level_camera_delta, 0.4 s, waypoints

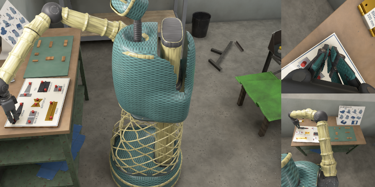R -702 1162 1095, 0 100 0, -64 0 77, 8. Base. Camera 1208, 0 67 74, 100 0 0

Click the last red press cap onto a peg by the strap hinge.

R500497500500500500512
